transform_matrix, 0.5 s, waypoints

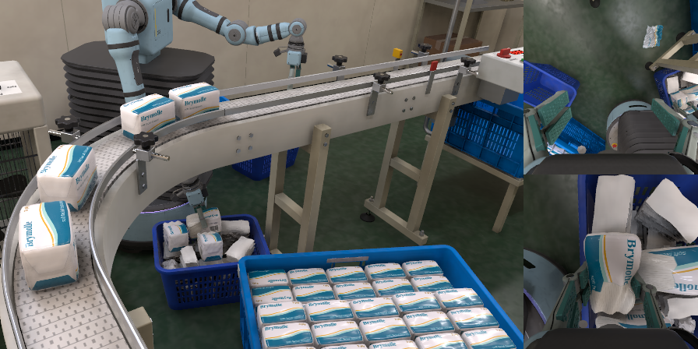R 321 -248 257, 24 11 -97, 42 -91 0, 57. L 552 212 648, 0 0 -100, 0 -100 0, 120. Camera 750 -1634 1304, -14 85 -50, 98 19 7
right matrix: 0.878 0.416 0.237 0.321 0.401 -0.909 0.110 -0.248 0.262 -0.002 -0.965 0.257; gripper: 0.057
left matrix: 1.000 0.001 0.001 0.552 0.001 -1.000 0.000 0.212 0.001 0.000 -1.000 0.648; gripper: 0.120

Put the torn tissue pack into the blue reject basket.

right matrix: 0.879 0.415 0.235 0.321 0.401 -0.910 0.107 -0.248 0.258 0.000 -0.966 0.243; gripper: 0.056
left matrix: 1.000 0.001 0.000 0.552 0.001 -1.000 0.000 0.212 0.000 0.000 -1.000 0.648
